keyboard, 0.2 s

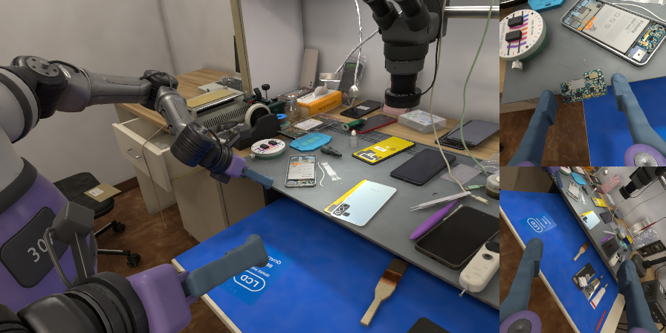R -76 255 277, 41 41 81, 87 -43 -23, 100. L -46 442 779, 54 70 46, 65 0 -76, 74. Camera 455, -6 47 88, 99 13 0

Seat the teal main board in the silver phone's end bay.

L> x18
